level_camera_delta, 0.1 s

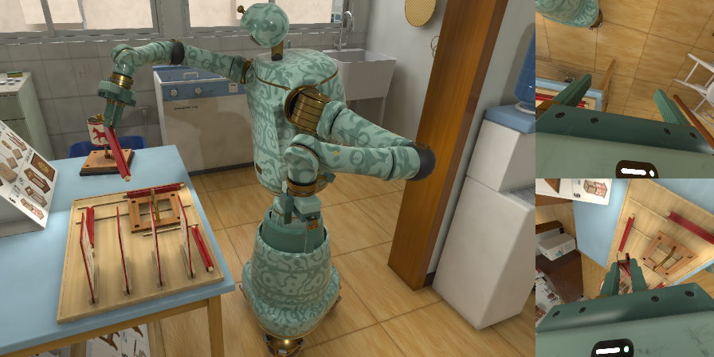R -486 411 1089, -22 86 -46, 46 51 73, 19. L 81 542 714, -1 100 1, 37 1 -93, 110. Base. Camera 717, 1 48 88, 100 -2 0

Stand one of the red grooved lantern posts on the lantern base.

R456505548511491517481 L500500500 B500500500
